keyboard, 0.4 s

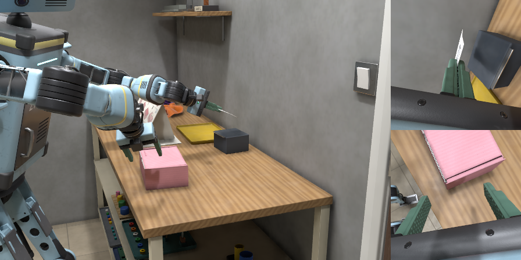R -167 430 1274, 17 81 56, 98 -19 -2, 84. L 87 382 1707, 85 41 34, -38 91 -15, 0. Base. Camera 572, 0 27 96, 100 2 0

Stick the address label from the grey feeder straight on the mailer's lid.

R> d5 r8 w20 k2 e12 j4 x21 L> a69 f13 s80 i1 e3 l4
